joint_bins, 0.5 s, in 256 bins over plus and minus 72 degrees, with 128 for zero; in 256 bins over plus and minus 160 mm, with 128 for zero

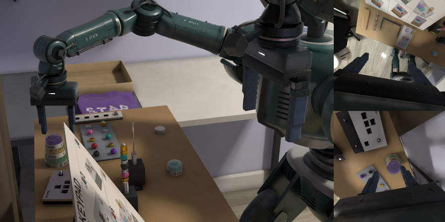R joints 112 29 -121 60 -64 83 137, 595 -252 101, 1 0 -100, 92 -38 0, 60. L joints -17 128 51 99 132 -108 38, 351 301 329, 0 0 -100, 0 -100 0, 110. Torso joints 317. Base. Camera 763 872 654, -35 -84 -42, -92 39 0

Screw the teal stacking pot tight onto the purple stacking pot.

139 146 136 177 121 128 70 138 128 128 128 128 128 128 128 255 128 128 128 128
